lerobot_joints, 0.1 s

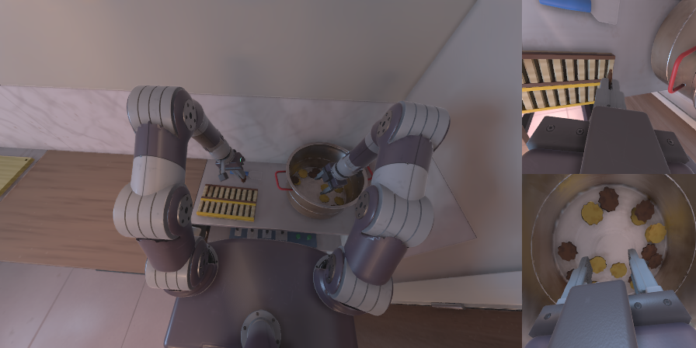R joints 14 37 15 108 44 24 -165, 439 -221 917, 10 26 -96, 93 32 18, 58. L joints 2 22 27 104 40 32 -43, 427 124 973, 5 -34 -94, -11 -94 33, 4. Torso joints 757. Base. Camera 13 6 1620, 55 5 -84, 9 -100 0
{"right_j1.pos": 14.3, "right_j2.pos": 37.3, "right_j3.pos": 15.1, "right_j4.pos": 107.9, "right_j5.pos": 43.6, "right_j6.pos": 23.9, "right_j7.pos": -165.4, "right_grip.pos": 62, "left_j1.pos": 1.7, "left_j2.pos": 21.6, "left_j3.pos": 26.6, "left_j4.pos": 104.4, "left_j5.pos": 40.3, "left_j6.pos": 31.6, "left_j7.pos": -42.8, "left_grip.pos": 4, "t1.pos": 757.0, "forward.pos": 0.0, "left.pos": 0.0, "turn_left.pos": 0.0}

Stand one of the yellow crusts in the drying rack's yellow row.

{"right_j1.pos": 13.5, "right_j2.pos": 42.4, "right_j3.pos": 13.0, "right_j4.pos": 106.6, "right_j5.pos": 28.4, "right_j6.pos": 19.0, "right_j7.pos": -157.8, "right_grip.pos": 62, "left_j1.pos": 7.2, "left_j2.pos": 24.2, "left_j3.pos": 26.2, "left_j4.pos": 105.1, "left_j5.pos": 29.4, "left_j6.pos": 27.1, "left_j7.pos": -38.0, "left_grip.pos": 0, "t1.pos": 757.0, "forward.pos": -0.1, "left.pos": -0.1, "turn_left.pos": 0.0}
